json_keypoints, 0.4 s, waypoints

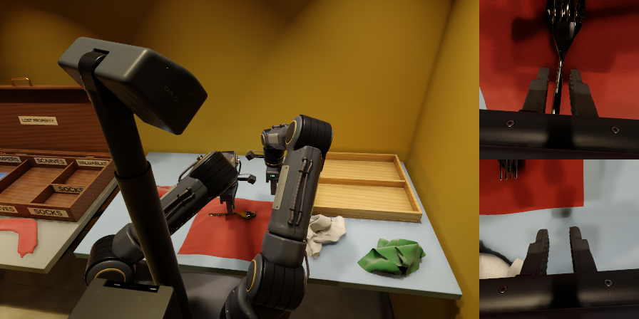R 543 -162 882, 0 0 -100, 100 0 0, 22. L 486 -3 820, 0 0 -100, -100 1 0, 22. Base. Camera -358 -233 1634, 81 17 -56, 16 -98 -7
{"right": {"points": [542.9, -162.5, 1001.8, 521.8, -162.1, 881.7, 564.2, -162.1, 881.8]}, "left": {"points": [486.3, -3.6, 939.7, 465.0, -3.3, 819.8, 506.8, -3.6, 819.6]}, "base": [0.0, 0.0, 0.000]}

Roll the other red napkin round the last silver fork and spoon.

{"right": {"points": [562.8, -135.8, 945.1, 541.5, -135.2, 825.1, 583.9, -135.6, 825.1]}, "left": {"points": [556.4, 97.4, 948.2, 535.0, 97.7, 828.3, 576.8, 97.4, 828.1]}}
